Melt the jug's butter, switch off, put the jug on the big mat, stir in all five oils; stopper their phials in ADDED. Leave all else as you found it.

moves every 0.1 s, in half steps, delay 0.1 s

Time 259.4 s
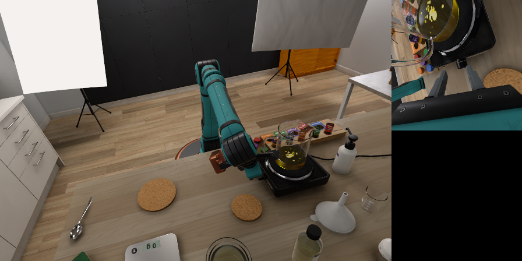C537 R539654387533587536512534407046

R504458523467500528500
R502456522468502531500
R502454522468502531500
R502454522467502528500
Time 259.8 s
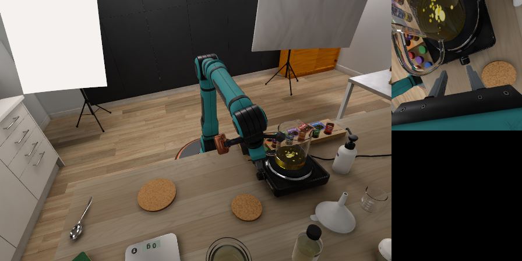C537 R540648390518596520507519402046

R502456520469500527500
R502464518473500523500
R500474514482500518500
R501486508489500509500
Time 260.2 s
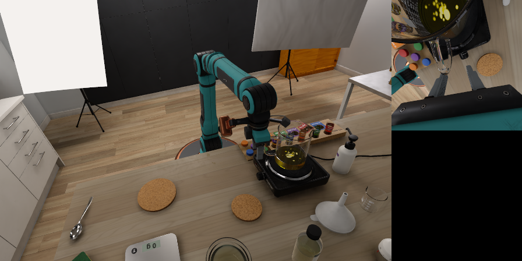C537 R540641394502600502505502400046

R500492504
hold
hold
R501498510500506500500
R506500519500512500500
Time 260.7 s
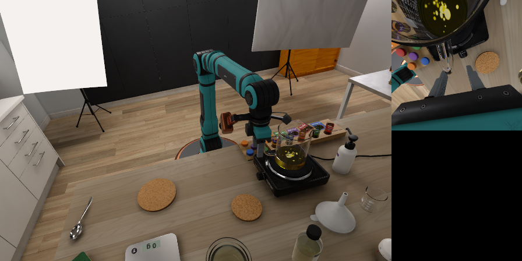C537 R540640394500600500505500400046

R523504525500516500500
R542508521500514500500
R551512512
R548510505
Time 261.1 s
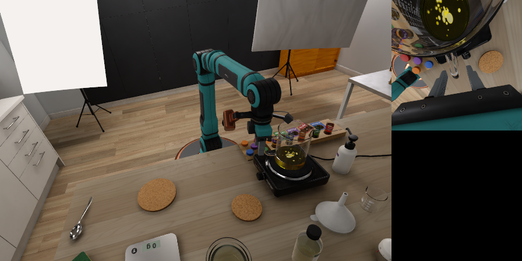C537 R545641397500600500496500400046

R528506501
hold
R502498502
R500498504500500500460
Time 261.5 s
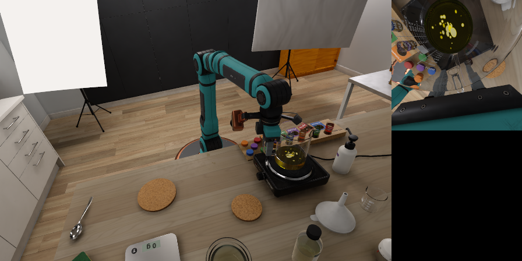C537 R550643397500600500496500400046

R500498502500500500460
R500498502500500500460
R498498502500500500477
hold
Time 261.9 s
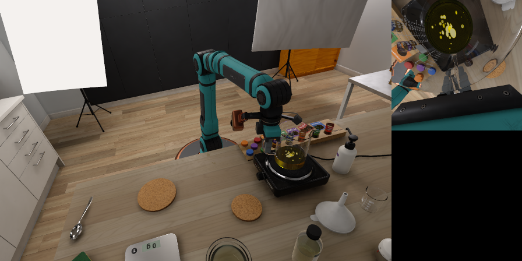C537 R550643397500600500496500400009

hold
hold
R500498502
R498494502
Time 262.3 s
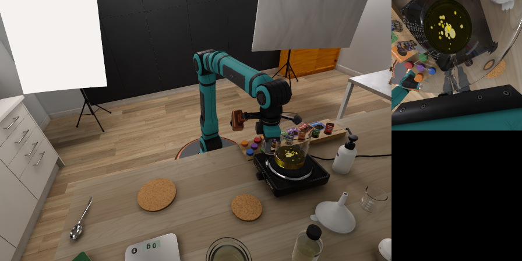C537 R550643398500600500496500400010

R494480501
R480466500
R446464496
R406472492
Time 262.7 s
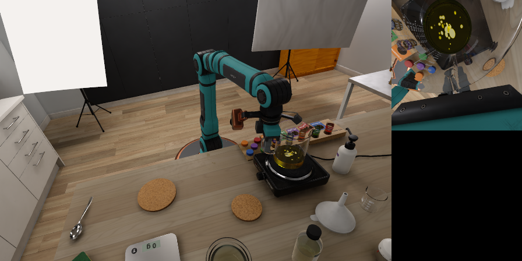C537 R548640397498600500496500400010

R377482488498498496500
R367490487
R367494487
R367496487500498498500
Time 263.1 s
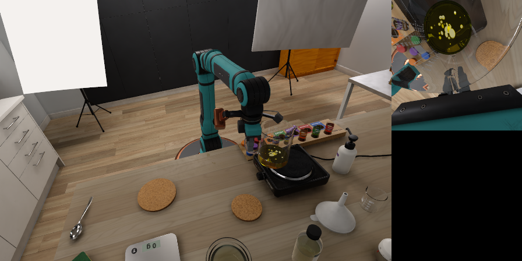C537 R527638395499600500497500400010

R367498487
R367502487500496498500
R367504487
R369506487498498498500
